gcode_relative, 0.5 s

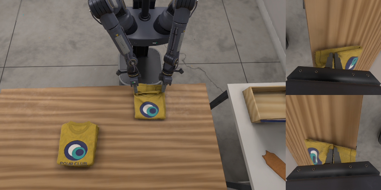R 541 -91 840, 49 12 -86, -87 0 -50, 2. L 541 86 839, 49 -12 -86, 87 -1 50, 5. Base. Camera 988 -138 1892, -36 8 -93, 6 100 6

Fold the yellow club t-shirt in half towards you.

T1 G91 G1 X-18.4 Y0.4 Z-6.3 A0.0 B0.0 C0.0 S0.0
T2 G91 G1 X-15.5 Y-0.7 Z-6.0 A0.0 B0.0 C0.0 S7.1
